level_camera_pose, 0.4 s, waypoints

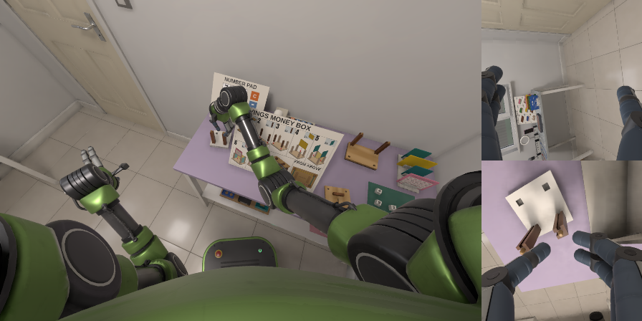R -85 665 530, 0 100 -1, 86 0 -51, 26, tips 0 -22 146, 12 21 147, -12 21 146. L -515 605 312, -58 44 69, 28 90 -34, 126, tips 0 75 145, 12 -74 147, -12 -74 147. Base. Head -4 61. Camera 806, 0 87 49, 100 0 0
R479666382500600499586500449026t500500500i500500500m500500500 L371651328442544569528590466126t500500500i500500500m500500500 B500500500 E500500

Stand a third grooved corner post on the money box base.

R479676383500600500586500449026t500499499
